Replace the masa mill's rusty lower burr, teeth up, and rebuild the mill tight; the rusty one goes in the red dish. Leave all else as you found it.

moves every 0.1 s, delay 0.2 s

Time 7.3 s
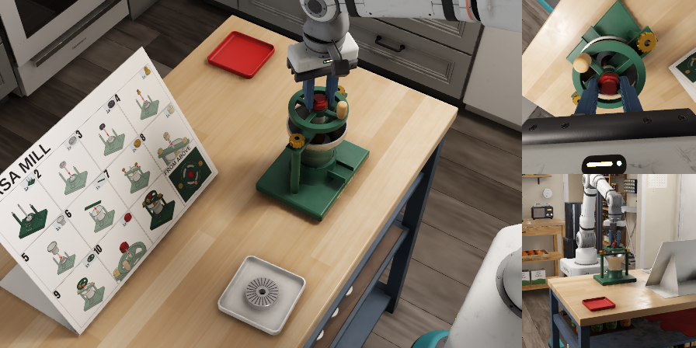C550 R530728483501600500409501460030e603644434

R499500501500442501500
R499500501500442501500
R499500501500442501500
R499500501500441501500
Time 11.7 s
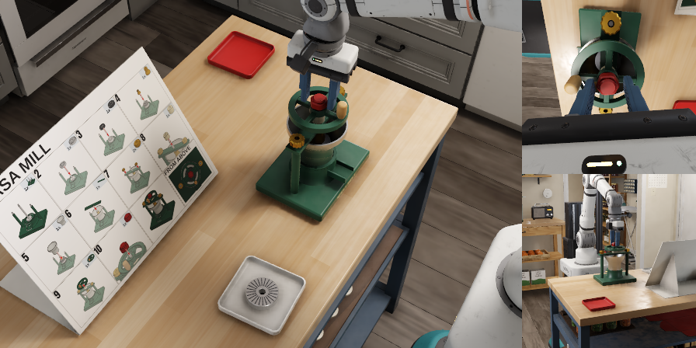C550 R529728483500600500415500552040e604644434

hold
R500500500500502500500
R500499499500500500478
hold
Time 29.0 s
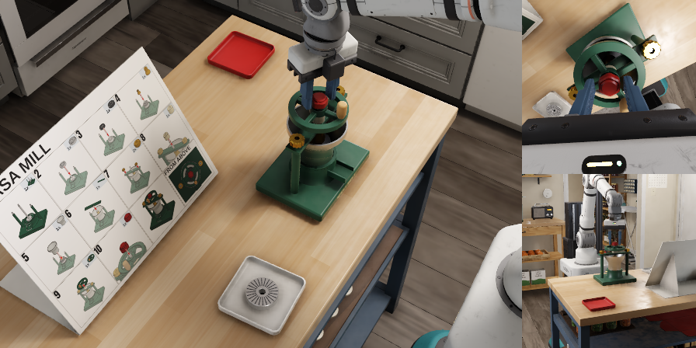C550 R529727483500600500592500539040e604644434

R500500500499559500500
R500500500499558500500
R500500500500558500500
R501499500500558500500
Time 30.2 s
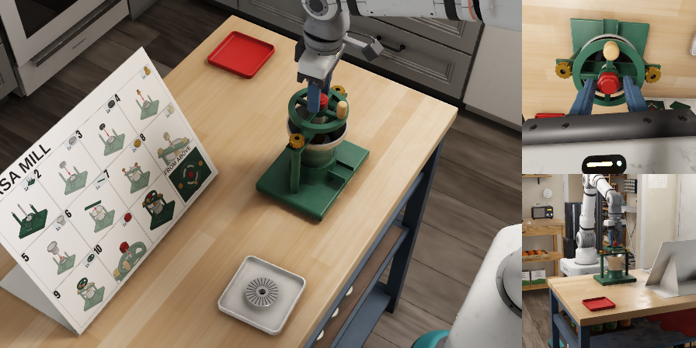C550 R529727483500600500448500415040e604644434

R500500500500559500500
R500500500499559500500
R500500500499558500500
R500500500499558500500
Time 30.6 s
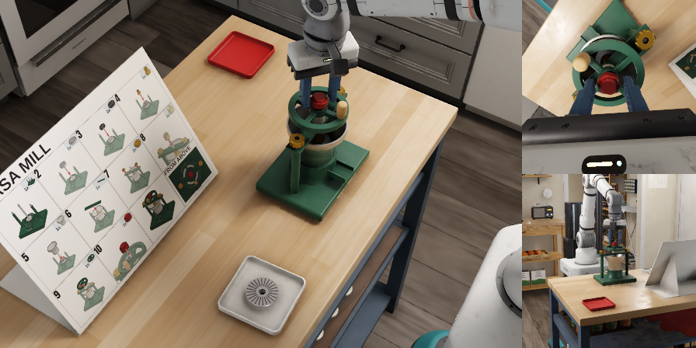C550 R529727483500600501402500482040e604644434

R500500499500555500500
R500500500500535500500
R500499500500514500500
hold
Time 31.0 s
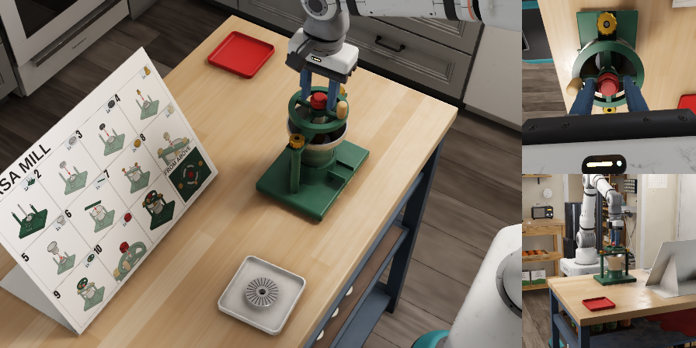C550 R529727483500600500418500557040e604644434

R500500500500500500478
hold
hold
hold
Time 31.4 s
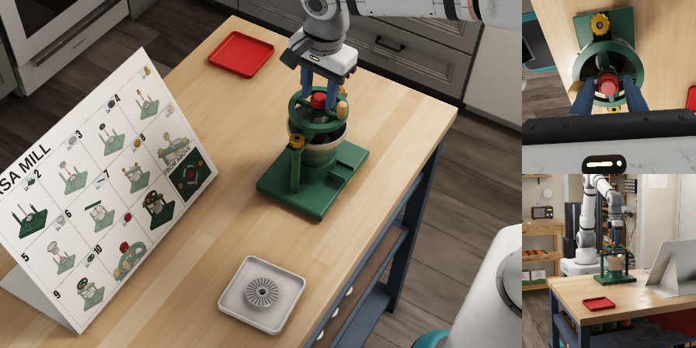C550 R529727483500600500421500561039e604644434

hold
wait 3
R499500500500476500500
R499500500500453500500
R499500500500442501500
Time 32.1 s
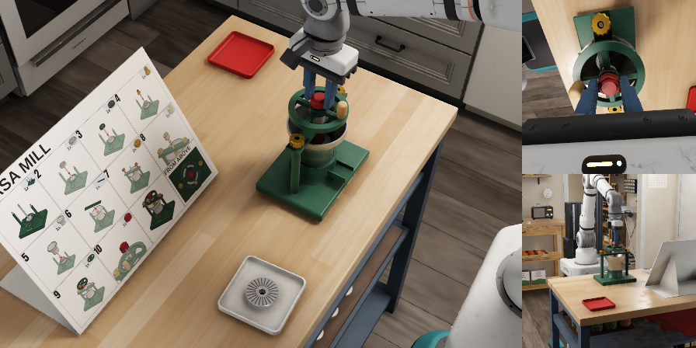C550 R530727483500600500421500561030e604644434

R499500500501441501500
R499500500501441501500
R499500501500441501500
R499500500500441500500
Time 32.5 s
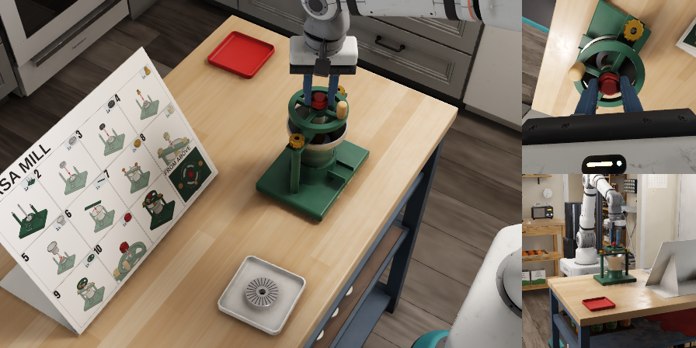C550 R530727483500600500400500492030e604644434

R499500500500441501500
R499500500500442501500
R499500500501442501500
R499500500500441501500
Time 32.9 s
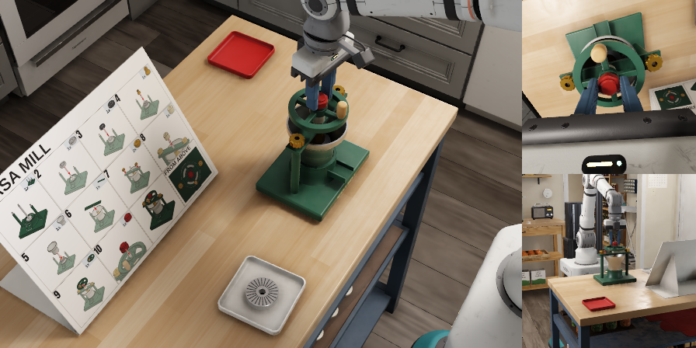C550 R530727483500600500440500420030e604644434

R499500500500441501500
R499499500501442501500
R499499500501442500500
R499499500501441501500
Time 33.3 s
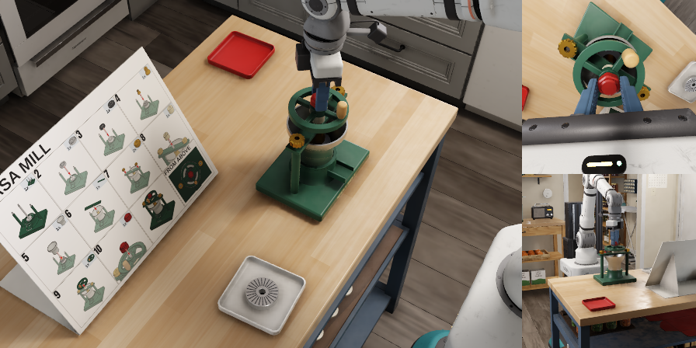C550 R530727483500600500519500402030e604644434

R499498500500441501500
R499498500500441501500
R499497500501442501500
R499497500501442501500
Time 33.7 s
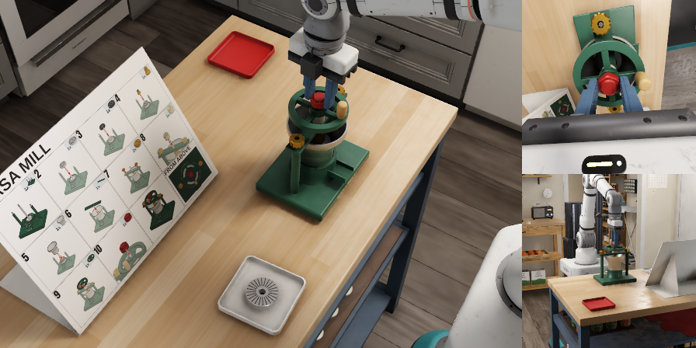C550 R530727483501600500585499448030e604644434

R499497500500441501500
R499496500500441501500
R499496500500445501500
R500497500500465501500
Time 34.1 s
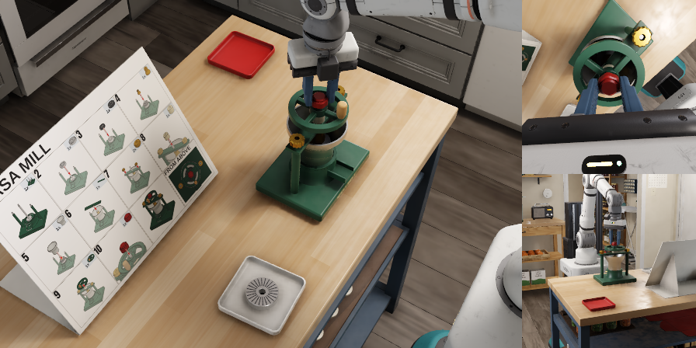C550 R530727483501600500596499529030e604644434

R500500500
R500500500500498500500
hold
R500498500
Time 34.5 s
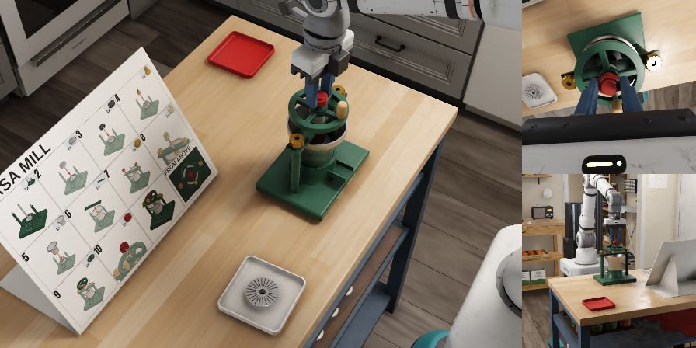C550 R529726483500600500569500573030e604644434

R500487500
R502475501500501500500
R510471505500507500500
R520475512500514500500
R535484522500522500500
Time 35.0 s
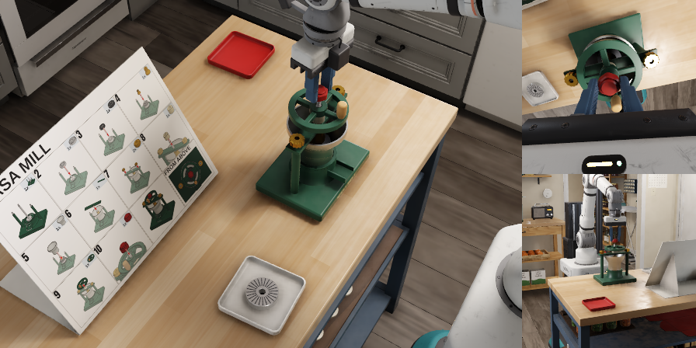C550 R530721483500600500569500572030e605643433

R547493529500527500500
R552509531500530500500
R550523530500530499500
R543538527500530499500
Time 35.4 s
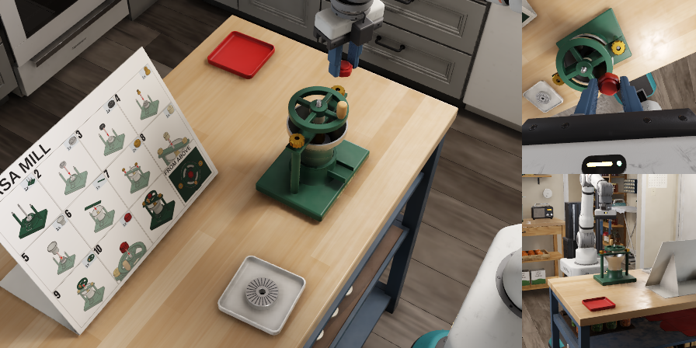C550 R543714491500600500586501550030e612642431

R536547523501530499500
R528555517501531499500
R522559513500531499500
R516562510500530500500
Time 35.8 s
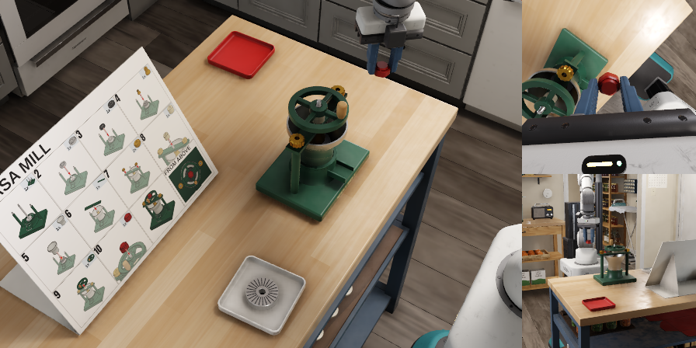C550 R561727501500600500600500509030e616641433

R511560507501528500500
R507555504501526500500
R504549502500523500500
R502543501500520500500
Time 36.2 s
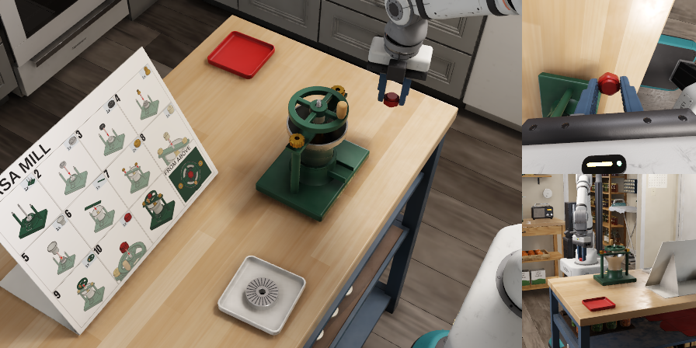C550 R568752505500600500594500467030e612644441

R501536501500517500500
R501527500500510500500
R501519500
R500513499
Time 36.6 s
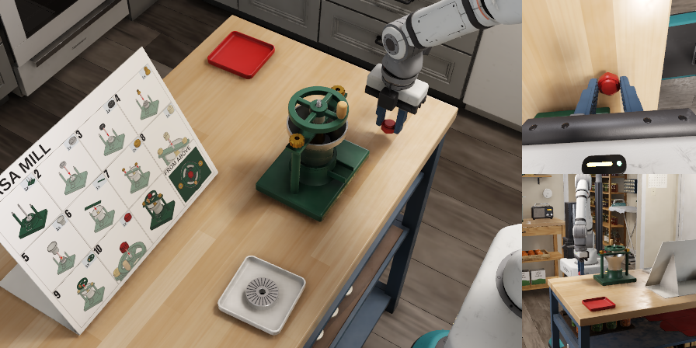C550 R569771506500600500580500440030e606648451

R500508500
R500504500
hold
hold
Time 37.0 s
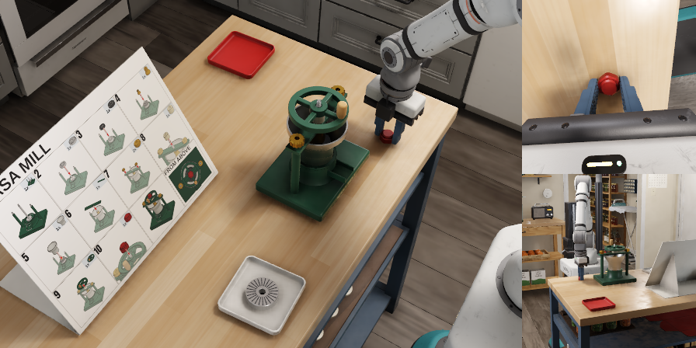C550 R569776506500600500578500438030e604649454

R500503500501500500513
hold
R500503500500500500500
hold
hold
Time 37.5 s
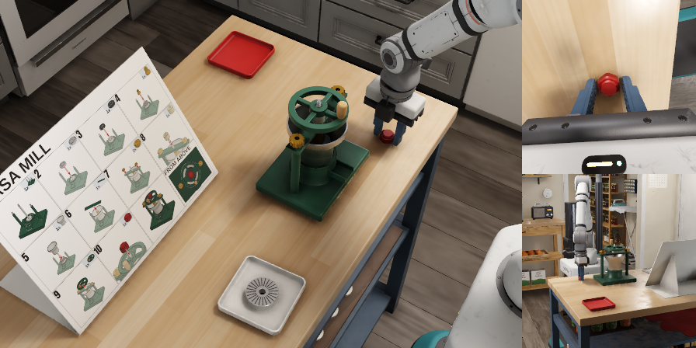C550 R569777506500600500578500438041e604650454

hold
R500496500
R500491500500502500500
R500476500500513500500
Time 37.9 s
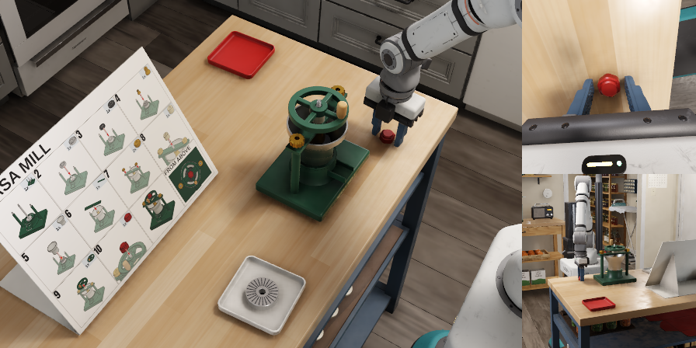C550 R569777506500600500578500438043e604650455

R499459499500527500500
R497444498500538500500
R494437496500544500500
R490434494499547500500
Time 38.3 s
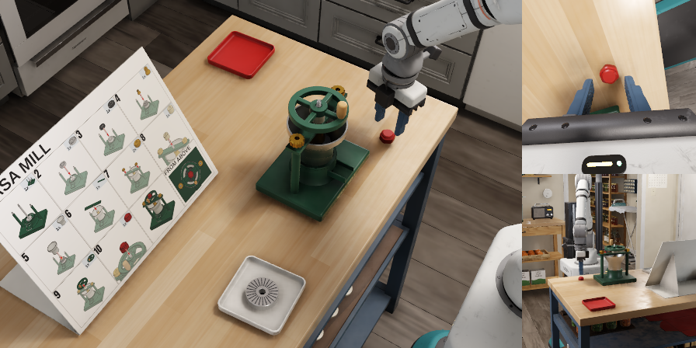C550 R569765506500600500560500420043e607647449

R486434491499547500500
R480437488499547500500
R475440485499548500503
R467445480499548500500
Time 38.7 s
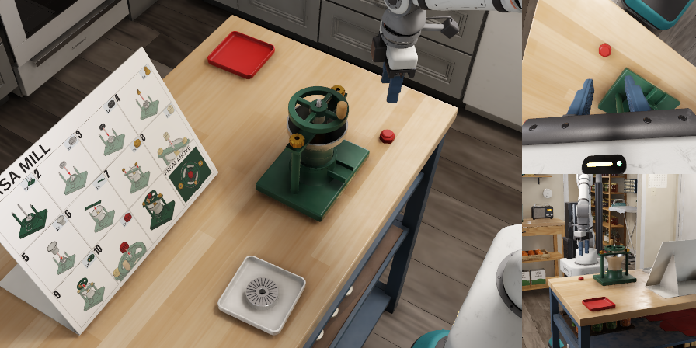C550 R565738503500600500498500400043e615642436

R460452476499547500500
R453465471499547500500
R449478469499546500500
R452493471499541500500
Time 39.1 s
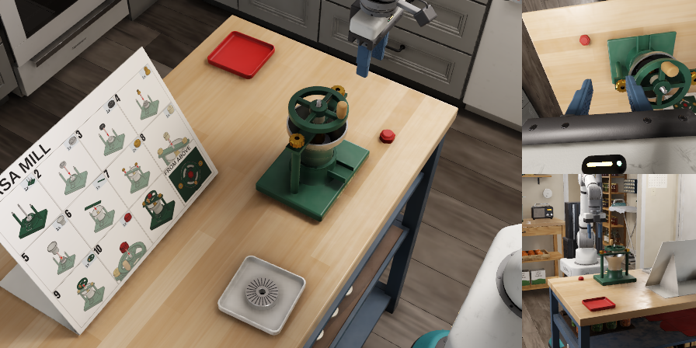C550 R550716495500600500435501424046e616641431

R459505475499534501500
R472512483500525501500
R484513491500516501500
R493509496499508500500
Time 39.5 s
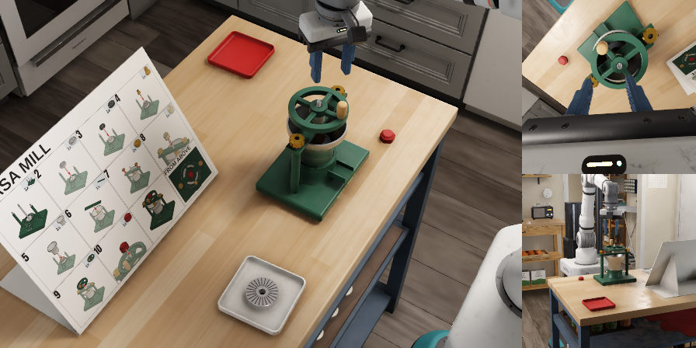C550 R532714484500600500405500469046e608642432

hold
hold
hold
R500498500500491501500
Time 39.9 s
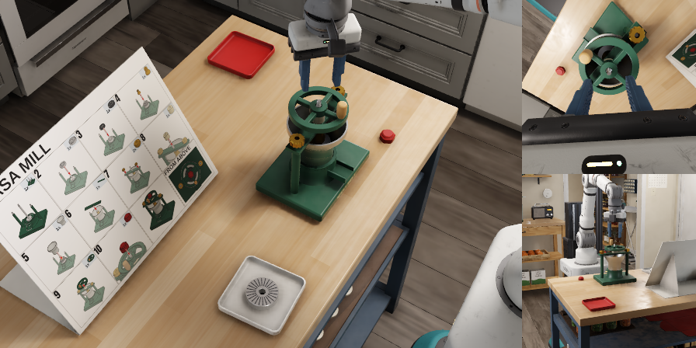C550 R530717483500600500402500480046e606643433

R500495500501481501500
R501491500501468500500
R501489500500458500500
R500491500500452500500
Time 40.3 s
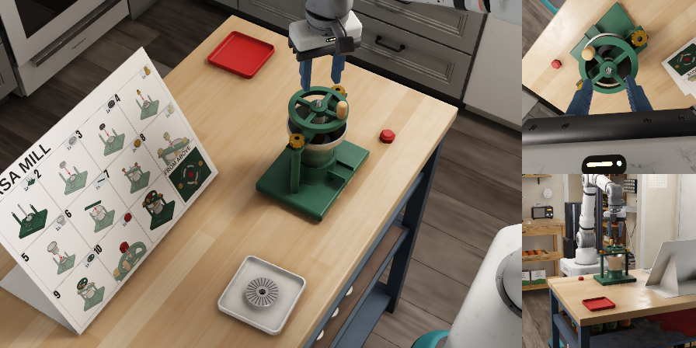C550 R530716483500600500407500462046e606643432

R500494501501450500500
R500501500501450500500
R500507500500451500500
R500510500500457500500
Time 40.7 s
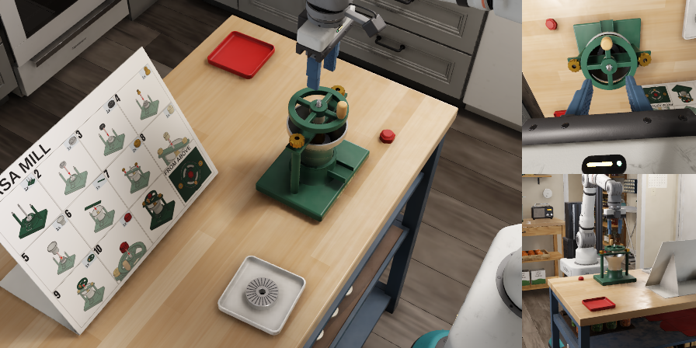C550 R530713483500600501452500412046e607643432

R500509500500465500500
R500507500501474500500
R500504500501483500500
R500502500500491500500
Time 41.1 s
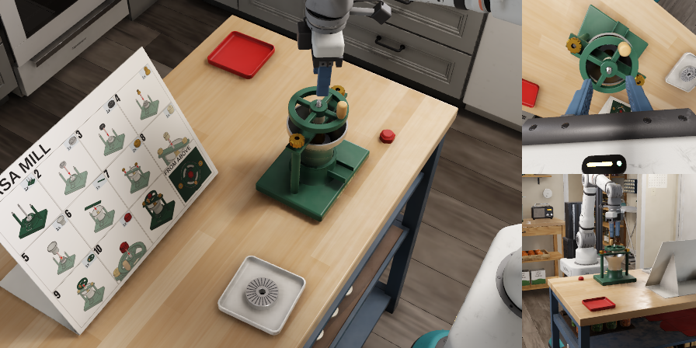C550 R530716483500600500508500400046e606643432

hold
hold
hold
R501511500
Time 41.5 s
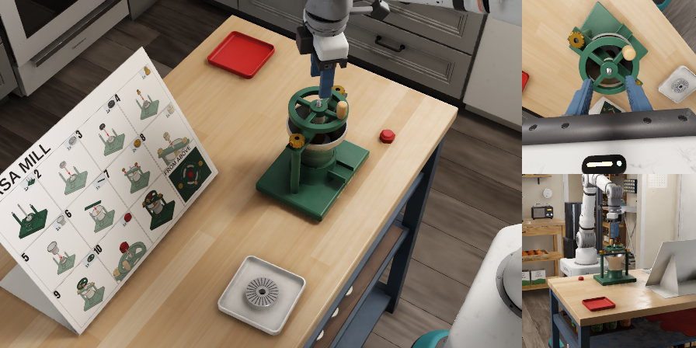C550 R530717483500600500519500402046e606643433

R501524501
R501531501
R500529500
R500523499
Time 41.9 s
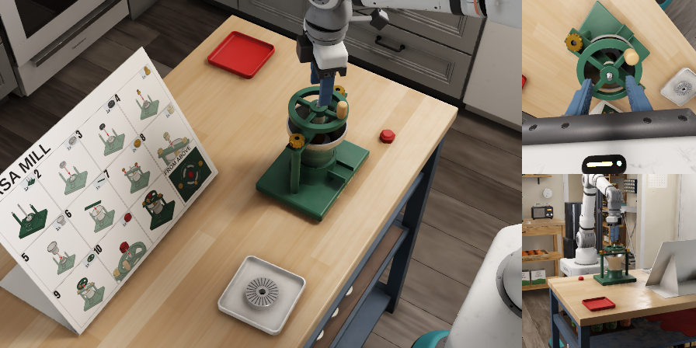C550 R530724483500600500519500402046e605643433

R500516499
R500509500
hold
hold
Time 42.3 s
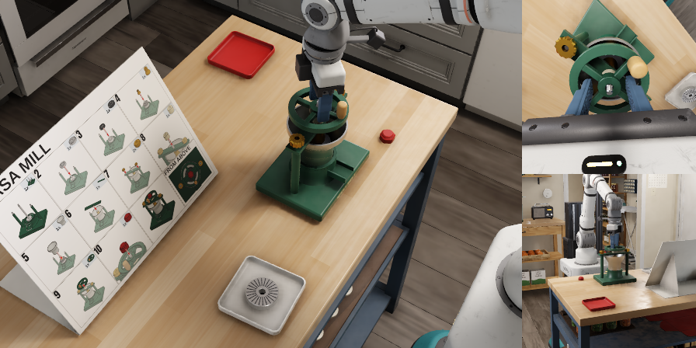C550 R530732483500600500519500402046e603644434

R500499500500500500475
hold
hold
hold
